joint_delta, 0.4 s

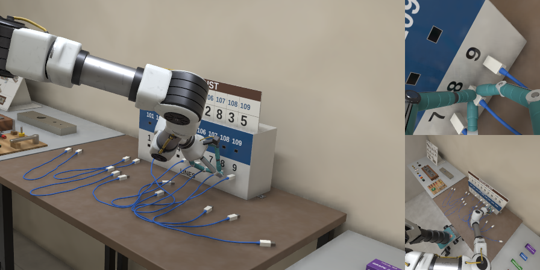R joints 76 51 -116 102 5 -47 -78, 721 -239 74, 78 0 -63, -63 0 -78, 4, tips 0 -1 195, 10 6 198, -11 6 198. Torso joints 453. Base. Camera -512 -1253 646, 72 64 -28, 68 -73 7

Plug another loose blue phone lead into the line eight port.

R500505500510497495501523t500504499i469489484m532489485 B500500500
